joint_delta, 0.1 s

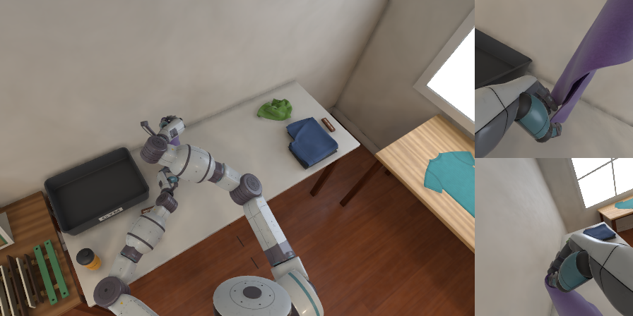R joints 133 10 -60 66 8 -115 134, 996 -110 482, 84 -10 -53, -12 -99 0, 0, tips 22 47 153, 30 64 155, 6 58 154. L joints 112 29 -81 90 25 -43 130, 964 -92 84, 36 -78 -51, -91 -42 0, 29, tips 21 -34 153, 30 -83 154, 6 -84 154. Torso joints 272. Base. Camera 142 183 1546, 41 -36 -84, -55 -83 8

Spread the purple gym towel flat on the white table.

R500500500500500500500501t503527489i499482492m501494496 L496491502493494500501505t500502500i500498501m500498500 B500500500
